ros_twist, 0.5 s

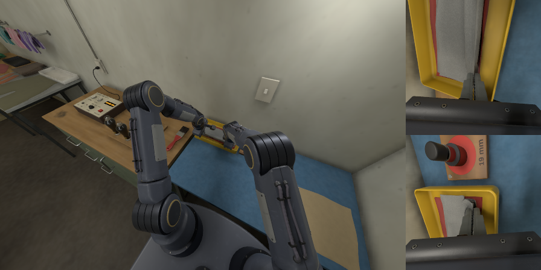R 569 121 873, 38 0 -93, -93 0 -38, 2. L 568 314 874, 38 0 -92, -92 0 -38, 2. Base. Camera 43 39 1539, 58 31 -76, 47 -88 0

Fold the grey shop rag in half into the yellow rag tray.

right_twist: {linear: {x: 0.000, y: -0.001, z: -0.002}, angular: {x: 0.00, y: 0.00, z: 0.00}}
right_gripper: {position: 0.016}
left_twist: {linear: {x: 0.000, y: 0.002, z: -0.001}, angular: {x: 0.00, y: 0.00, z: 0.00}}
left_gripper: {position: 0.016}
cmd_vel: {linear: {x: 0.000, y: 0.000}, angular: {z: 0.000}}
